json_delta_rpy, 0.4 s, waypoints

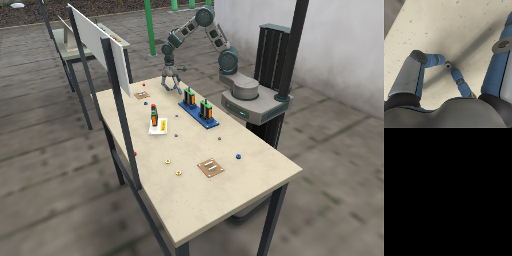R 283 -439 18, 0 0 -100, 100 -9 0, 26, tips 0 -22 157, 124 0 139, 0 23 157, -124 0 138. Base. Camera 1042 829 732, -48 -66 -58, -80 60 -2

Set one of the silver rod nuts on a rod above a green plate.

{"arm": {"position": {"x": 0.2, "y": 0.3, "z": 0.0}, "rotation": {"roll": 0.0, "pitch": -0.1, "yaw": -0.5}, "grip": 0.08, "thumb": {"thumb_x": 0.0, "thumb_y": 7.7, "thumb_z": 0.0}, "index": {"index_x": -0.7, "index_y": 0.0, "index_z": -0.1}, "middle": {"middle_x": 0.0, "middle_y": -5.7, "middle_z": 0.0}, "ring": {"ring_x": 0.5, "ring_y": 0.0, "ring_z": 0.6}}}
